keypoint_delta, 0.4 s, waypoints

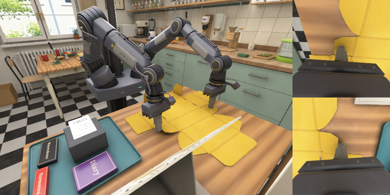R 43 393 446, 10 98 -14, -77 -1 -64, 0. L 333 404 623, 0 100 0, -85 0 -52, 0. Base. Camera 419, -1 49 87, 100 2 0

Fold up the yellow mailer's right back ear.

R510472515545489513534499514 L500506500495499497502499502 B500500500
